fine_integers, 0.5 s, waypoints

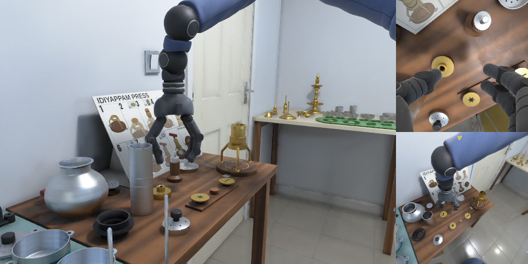R 708 -60 110, -1 0 -100, -54 -84 1, 65, tips 0 -45 177, 15 43 178, -15 43 178. Base. Camera 183 575 355, 56 -80 -21, -82 -58 1
70808,-6012,10967,30076,-8793,-187,6507,0,-4455,17677,1517,4312,17823,-1517,4292,17809,0,0,0

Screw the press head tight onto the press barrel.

71838,-632,8513,30718,-6655,-42,6582,0,-4517,17680,1517,4349,17827,-1517,4366,17812,-2,-6,-5
